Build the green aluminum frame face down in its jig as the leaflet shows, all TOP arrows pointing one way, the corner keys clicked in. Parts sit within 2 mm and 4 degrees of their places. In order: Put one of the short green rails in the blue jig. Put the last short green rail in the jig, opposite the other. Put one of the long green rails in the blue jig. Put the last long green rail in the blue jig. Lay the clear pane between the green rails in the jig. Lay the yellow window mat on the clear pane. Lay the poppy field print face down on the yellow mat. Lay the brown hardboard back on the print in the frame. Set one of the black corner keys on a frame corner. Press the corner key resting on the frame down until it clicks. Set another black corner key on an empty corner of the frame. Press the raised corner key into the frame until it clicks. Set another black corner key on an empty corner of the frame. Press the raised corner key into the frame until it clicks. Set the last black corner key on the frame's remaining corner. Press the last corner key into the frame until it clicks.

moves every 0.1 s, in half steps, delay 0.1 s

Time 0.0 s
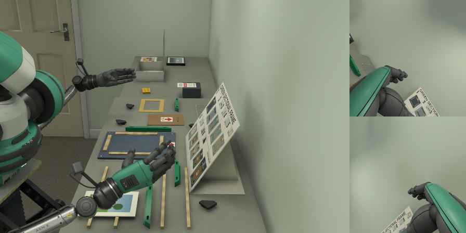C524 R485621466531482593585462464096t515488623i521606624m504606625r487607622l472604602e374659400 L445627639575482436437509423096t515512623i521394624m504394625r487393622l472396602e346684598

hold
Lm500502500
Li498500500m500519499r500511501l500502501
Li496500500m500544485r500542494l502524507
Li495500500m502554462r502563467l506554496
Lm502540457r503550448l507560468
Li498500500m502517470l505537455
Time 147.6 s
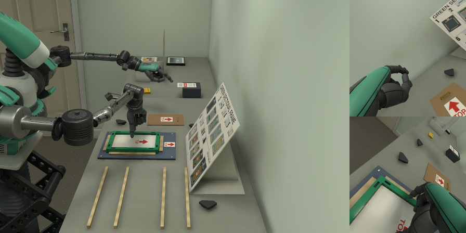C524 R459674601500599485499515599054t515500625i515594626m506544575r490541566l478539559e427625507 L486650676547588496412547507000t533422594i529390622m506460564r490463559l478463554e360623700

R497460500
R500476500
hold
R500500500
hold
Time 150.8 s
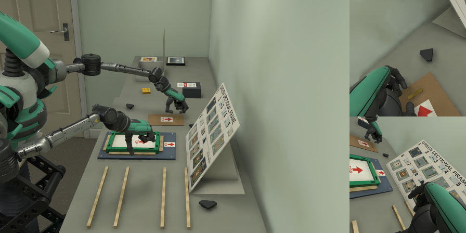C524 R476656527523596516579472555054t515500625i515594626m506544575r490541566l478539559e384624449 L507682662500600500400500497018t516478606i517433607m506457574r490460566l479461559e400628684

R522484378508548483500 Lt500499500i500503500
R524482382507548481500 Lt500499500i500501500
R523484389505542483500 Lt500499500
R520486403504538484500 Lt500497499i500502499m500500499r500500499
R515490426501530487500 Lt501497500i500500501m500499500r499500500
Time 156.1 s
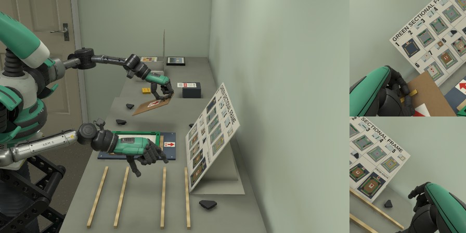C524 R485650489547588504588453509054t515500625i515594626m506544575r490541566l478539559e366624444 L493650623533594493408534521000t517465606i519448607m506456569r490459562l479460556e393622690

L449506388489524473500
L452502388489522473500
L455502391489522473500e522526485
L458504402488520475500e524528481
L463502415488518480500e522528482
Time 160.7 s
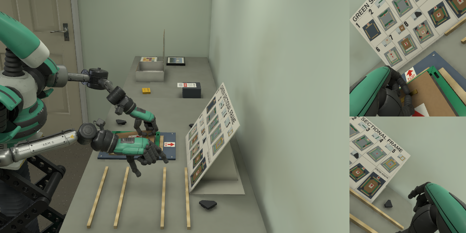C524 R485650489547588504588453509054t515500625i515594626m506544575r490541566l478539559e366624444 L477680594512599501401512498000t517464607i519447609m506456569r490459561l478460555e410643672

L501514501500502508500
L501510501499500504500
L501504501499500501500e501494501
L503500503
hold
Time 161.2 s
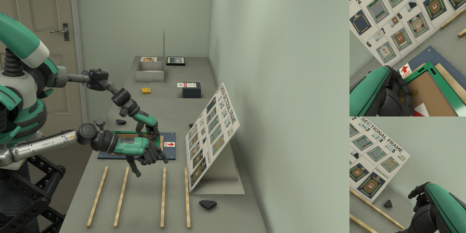C524 R485650489547588504588453509054t515500625i515594626m506544575r490541566l478539559e366624444 L477684594504600500400504499000t517464607i519447609m506456569r490459561l478460555e410642671

hold
hold
Lt500498499i500503498
Lt499500500i500501500
Lt500501500i500499500
Lt500502500i500498500
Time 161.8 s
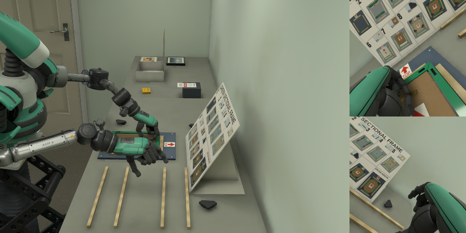C524 R485650489547588504588453508054t515500625i515594626m506544575r490541566l478539559e366624444 L477684594504600500400504499000t517464607i519447609m506456569r490459561l478460555e410642671

Lt500503500i500497500
Lt499504501i499496500
Lt499509501i498490499m500500502r500500502l500500502
Lt500509499i499490499l500501502
Lt500504499i499493499m500500502r500501503l501501503
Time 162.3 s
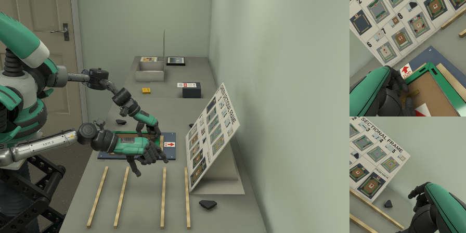C524 R485650490547588504588453509054t515500625i515594626m506544575r490541566l478539559e366624444 L477684595504600500400504499009t517471607i518439608m506456570r490459562l478460556e410642671

Lt501498499i500498500m500500502r500500502
L500492500m500500502r500500502l500500502
L500478500m500500502l500500501
L499464499l500500501
L499456499m500500501
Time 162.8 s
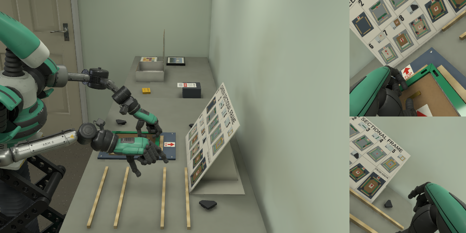C524 R485650490547588504588453509054t515500625i515594626m506544575r490541566l478539559e366624444 L477680595504600500400504499011t518471606i518435608m506456573r490459565l479461559e411641671

L500458500
L500468500
L500480500
hold
hold
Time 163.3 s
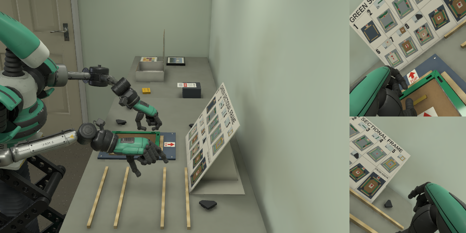C524 R485650489547588504588453509054t515500625i515594626m506544575r490541566l478539559e366624444 L477672595504600500400504499010t518471606i518435608m506456574r490459566l479461560e412639671

hold
hold
Rt500497500i500503500
Rt500493500i500507499
Rt500490499i500510498
Rt500492498i500508498
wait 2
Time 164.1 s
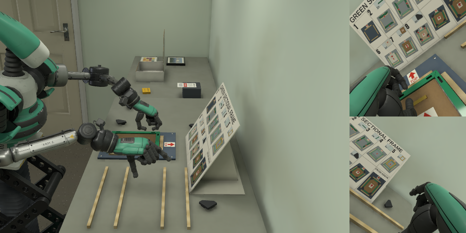C524 R485650489547588504588453509070t515489623i515605624m506544575r490541566l478539559e366624444 L477673595504600500400504499010t518471606i518435608m506456574r490459566l479461560e412639671

hold
Rt500499500
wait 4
R501500501501502501500t500503501i500498501 L500498503
R513506501503508506500t500511502i500488502 L502494521500500497500
R530514501504516510500t500516502i500483502 L504486545500502494500
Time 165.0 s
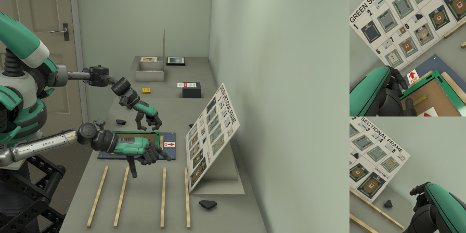C524 R485650490546588504588453508071t515488623i515605624m506544575r490541566l478539559e367624444 L477672595504600500400504499010t518471606i518435608m506456574r490459566l479461560e412639671

R547524503509528514500t500513500i500486500 L506480572500502489500
R560532504510536518500t500509500i500490500e586506526 L508474593500504486500e437478569
R571536504513542521500t500504500i500496500e597504537 L510470609500504483500
R578536502516546521500t500506500i500497500 L508468616498504482500
R578540502520548519500i500497500m500500499 L507466617498504482500
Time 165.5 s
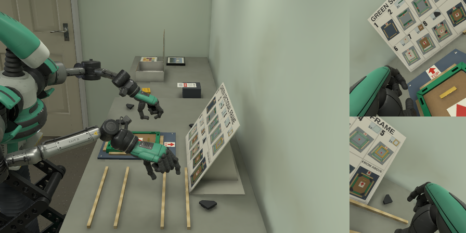C524 R498657490534594502592467480043t515506625i515585626m506544575r490541566l478539559e385626450 L480667615516599500401516502010t518471606i518435608m506456574r490459566l479461560e398635685

R578542502522548518500t500499500i500499500 L510466617500504483500
R578542500523546514500t500499500i500499500 L511466616501504482500
R576542498523546511500t500504500i500494500m500500499r500500499 L510468617500502480500
R568538498521542509500t500501500i500501500m500500501r500499500 L510468617498502482500
R555532500519534507500t500501500i500499500m500500501 L508468616498504482500
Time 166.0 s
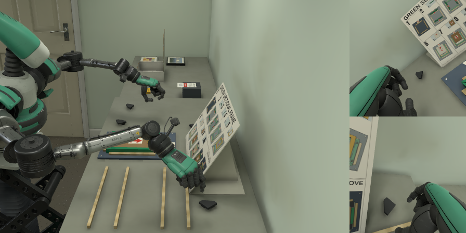C524 R521670491520597512576493435036t515510625i515580626m506544574r490541565l478539559e413630473 L483657650534594498406534505010t518471606i518435608m506456574r490459566l479461560e369626699

R534532499511522503500i500503500r500500501 L510470606498504482500
R514530500506512500500 L508474590498502484500
R504518498 L504480565498502490500
L502486544500502494500
R501500499 L502494521500500497500
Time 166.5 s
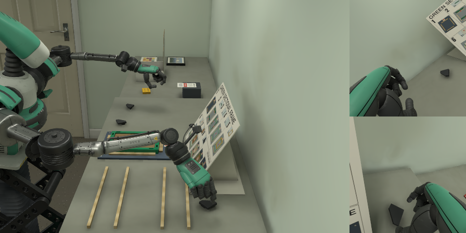C524 R527677491519597517566500424038t515510625i515583626m506544575r490540566l478539559e418632481 L485650674546589496412546507010t518471606i518435608m506456574r490459566l479461560e359622700

L500498506
hold
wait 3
R499498499
hold
hold
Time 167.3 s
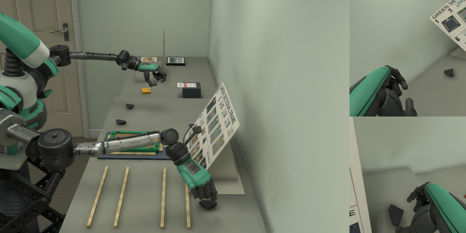C524 R527677491519597517566500425038t515510625i515583626m506544575r490540566l478539559e418632480 L485649676547588496412547507010t518471606i518435608m506456574r490459566l479461560e359622700

hold
R500512506e503498503
R502526510
R503532508
R502530504
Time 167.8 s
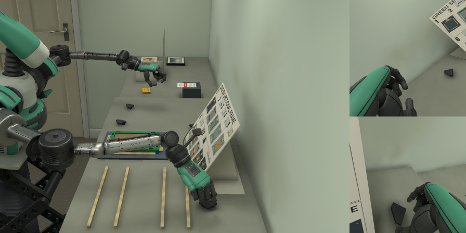C524 R527680492519597517566500425038t515510625i515583626m506544575r490540566l478539559e418632481 L485649676547588496412547507010t518471606i518435608m506456574r490459566l479461560e359622700

R500526503
R500522500
R500512500
hold
hold
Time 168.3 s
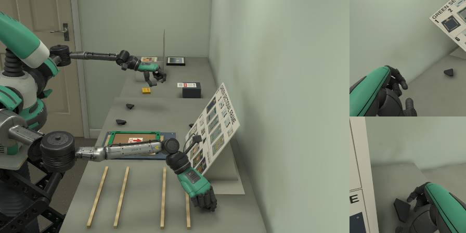C524 R528686493519597517566500425038t515510625i515583626m506544575r490540566l478539559e418635482 L485649676547588496412547507010t518471606i518435608m506456574r490459566l479461560e359622700

Rt500502500i500498500
Rt500504500i500495500
Rt500504500
Rt500504500i500495500
Rt500504500i500495500
Ri500494500
Rt500504500i500494500
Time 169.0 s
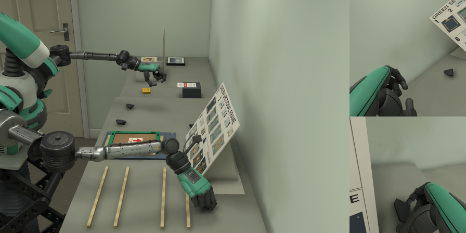C524 R528686493519597517566500425029t515515625i515576626m506544575r490540566l478539559e418635482 L485649676547588496412547507010t518471606i518435608m506456574r490459566l479461560e359622700

Rt500505500i500494500
Rt500501500i500499500
Rt500506499i501493499m500500499r500500499
Rt501513498i502486497m500500497r500500497l501500498
Rt501518496i502482495
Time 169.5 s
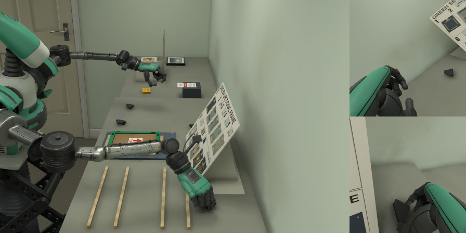C524 R528686493519597517566500425025t515518625i515572626m506544574r490540566l478539559e418635482 L485649676547588496412547507010t518471606i518435608m506456574r490459566l479461560e359622700

Rm500500497r500500497l501500497
Rt501519496i502481495m500500497r500500497
Rm500500497r500500497l500500498
Rm500500497r500500497l500500498
hold
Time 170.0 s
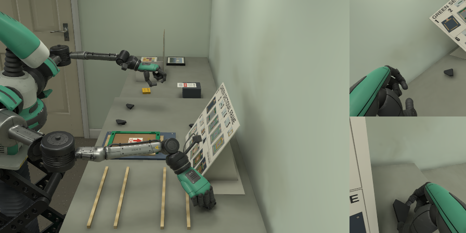C524 R528686493519597517566500425023t515519624i515570625m507544569r490540561l479540556e418635482 L485649676547588496412547507010t518471606i518435608m506456574r490459566l479461560e359622700

R500496500m500500497r500501497l500501498
R500478500
R494454500m500500497r500501498l500501498
R476434499
R452428501t502519496m500501498r499501498l500501498
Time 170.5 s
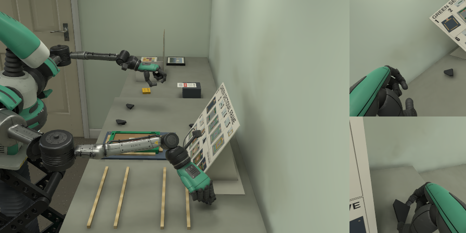C524 R527679493519597517566500425023t515519624i515570625m507544565r490541558l479541552e418633481 L486649676547588496412547507010t518471606i518435608m506456574r490459566l479461560e359622700

R419448503500498500500e450478425
R394476512500496500500
R395496541501488501500
R416500574503478503500
R442502602500470503500
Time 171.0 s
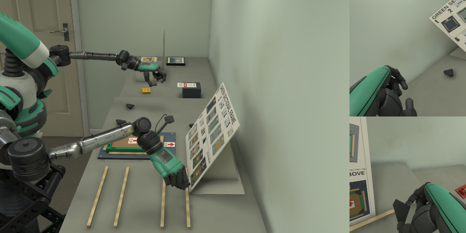C524 R504670498520596518570499429023t515519624i515570625m507545563r490542556l478542551e405630463 L485649676547588496412547507010t518471606i518435608m506456574r490459566l479461560e359622700

R462502616500466503500e510500510
R469504622500464503500e520498519 L501500501
R472502620501466501500e525502523
R470502618501466501500e528506529
R470502618501464501500e531506535
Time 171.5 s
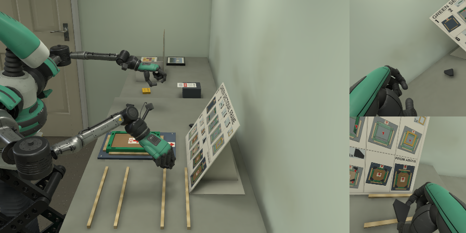C524 R493671529512597523588500453023t515519624i515570625m507545563r490542556l478542551e407630465 L485650676547588496412547507010t518471606i518435608m506456574r490459566l479461560e359622700

R472500620500464500500e532504539
R472502620500466500500e535504544
R473500618500466500500e535506550
R473502615501466501500e534504552
R476506604501470501500e528504549
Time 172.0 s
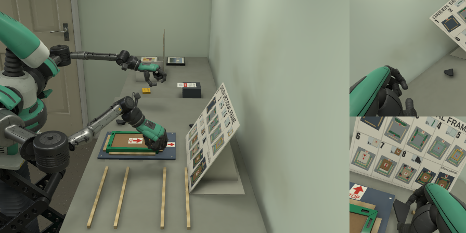C524 R484671565503597525599500488023t515519624i515570625m507545563r490542556l478542551e417632480 L486649676547588496412547507010t518471606i518435608m506456574r490459566l479461560e359622700

R479512585501476499500e522508543
R487524551501484499500
R495530520
R497520503
R499508499
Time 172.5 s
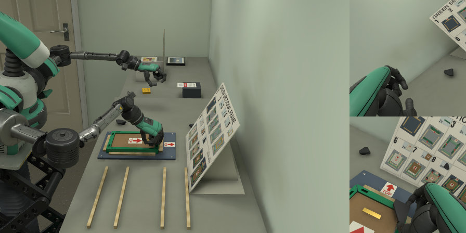C524 R481676577500597526600500500023t515519624i515570625m507545563r490542556l478542551e420634486 L486649676547588496412547507010t518471606i518435608m506456574r490459566l479461560e359622700

hold
hold
R500500497501496501500
R503502494503494500500
R504504493503494500500
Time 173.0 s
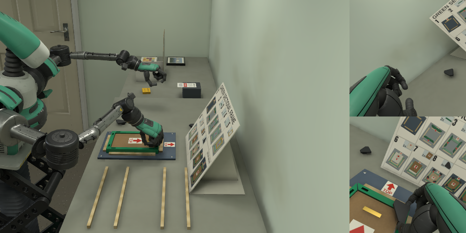C524 R481677577499596526600500502023t515519624i515570625m507545563r490542556l478542551e420635486 L485649676547588496412547507010t518471606i518435608m506456574r490459566l479461560e359622700

R501504496504494501500
R500506497
R500508497t501514498i502486497r500501500
R500506500t500505499i500495499
Rt500499500i500501500r500499500
